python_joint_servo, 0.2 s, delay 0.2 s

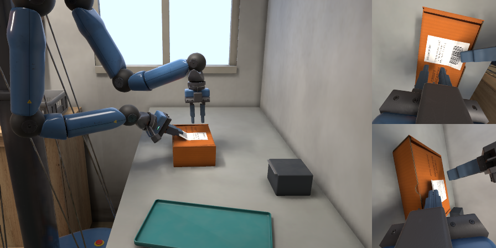R joints -28 -16 108 2 -29 -79, 476 3 103, 78 44 -45, 50 2 87, 0. L joints -17 23 90 5 -109 -69, 551 55 137, 3 -10 -99, -100 -5 -3, 28. Torso joints 727. Base. Camera 493 -1216 568, 1 94 -33, 100 -1 0
right.servo_j([-0.496, -0.281, 1.882, 0.032, -0.502, -1.378])
right.gripper.move(0.000)
left.servo_j([-0.291, 0.402, 1.562, 0.092, -1.901, -1.197])
left.gripper.move(0.028)
torso.move(0.727)
base.move(0.000, 0.000, 0.000)

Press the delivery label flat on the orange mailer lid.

right.servo_j([-0.497, -0.281, 1.883, 0.031, -0.504, -1.378])
left.servo_j([-0.410, 0.467, 1.353, -0.002, -1.813, -1.113])
